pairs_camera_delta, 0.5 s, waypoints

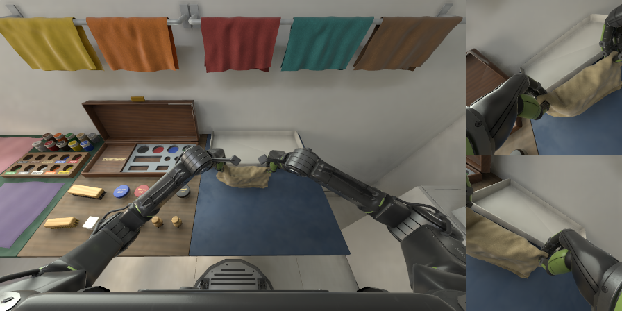R 149 61 647, -14 63 76, 1 -77 64, 0, tips 16 44 121, 20 59 125, 4 58 124, -12 55 122, -28 57 109. L -45 54 633, 15 63 76, -10 78 -62, 0, tips 16 -42 122, 21 -58 125, 4 -55 124, -13 -52 121, -27 -54 109. Base. Head 0 49. Camera 1405, 0 -66 -75

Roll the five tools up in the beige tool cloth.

R: position x=+0 y=-1 z=+2 rotation rx=-0.5 ry=+0.3 rz=+0.1 thumb thumb_x=+1 thumb_y=+8 thumb_z=-3 index index_x=+0 index_y=-7 index_z=-2 middle middle_x=+0 middle_y=-3 middle_z=-1 ring ring_x=+0 ring_y=+1 ring_z=+0 little little_x=+0 little_y=+1 little_z=+0 | L: position x=+0 y=-1 z=+2 rotation rx=-0.1 ry=-0.4 rz=-0.7 thumb thumb_x=+1 thumb_y=-9 thumb_z=-3 index index_x=+0 index_y=+7 index_z=-2 middle middle_x=+0 middle_y=+0 middle_z=-1 ring ring_x=+0 ring_y=+0 ring_z=+0 | base forward=+0 left=+0 turn_left=+0.0
